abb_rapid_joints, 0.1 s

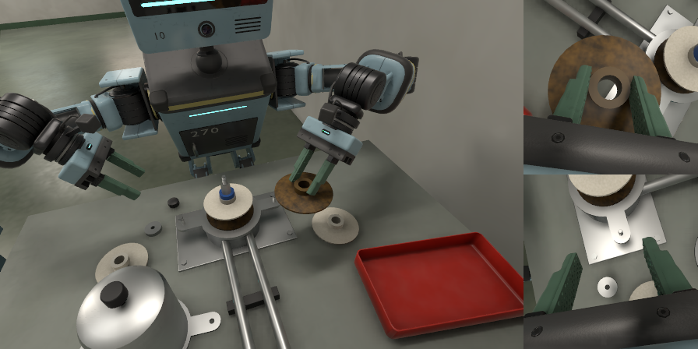R joints 129 68 -68 117 -55 80 -31, 438 -218 209, 4 62 -79, 100 -7 0, 62. L joints 138 48 -84 104 -71 64 -8, 553 115 208, 26 -59 -76, -92 -40 0, 39. Torso joints 291. Base. Camera 908 -59 571, -73 18 -65, 28 96 -5
T_ROB_R: MoveAbsJ [128.8,67.8,-67.9,116.8,-55.4,79.9,-31.3], vmax, fine, tool0;
T_ROB_R: g_MoveTo 61.9;
T_ROB_L: MoveAbsJ [138.2,47.6,-83.7,104.4,-71.1,63.5,-8.1], vmax, fine, tool0;
T_ROB_L: g_MoveTo 38.8;
Set_torso [291.4];
Set_base [0.0,0.0,0.0];

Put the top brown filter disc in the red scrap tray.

T_ROB_R: MoveAbsJ [128.7,67.9,-67.9,116.7,-55.4,79.9,-31.4], vmax, fine, tool0;
T_ROB_L: MoveAbsJ [136.1,51.1,-84.2,99.8,-72.5,63.8,-10.9], vmax, fine, tool0;
T_ROB_L: g_MoveTo 0.5;
Set_base [-0.1,0.1,0.0];
